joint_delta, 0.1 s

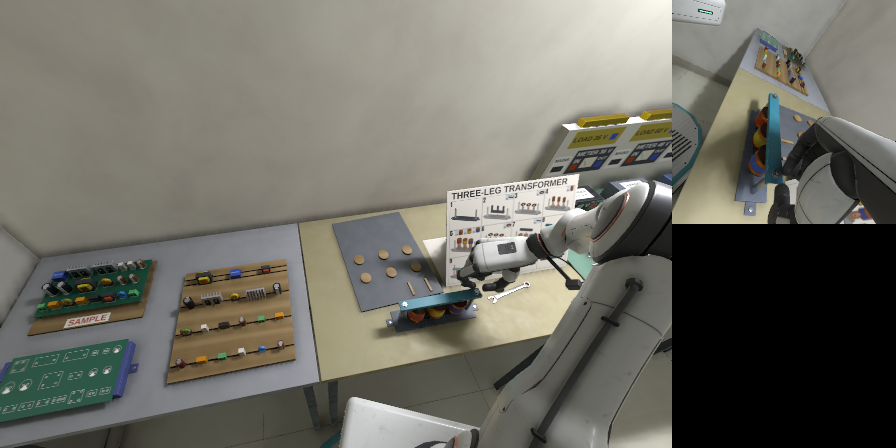R joints 27 43 93 13 82 -161, 561 -123 97, -1 3 -100, -1 100 3, 4, tips 25 48 155, 25 86 157, 9 62 105, -14 57 93, -30 55 85. Torso joints 593. Base. Camera 20 172 860, 67 15 -73, 22 -98 0

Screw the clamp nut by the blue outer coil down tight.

R494495508508492503499t500500500i500499500m500500500r500500500l501500500 B500500500
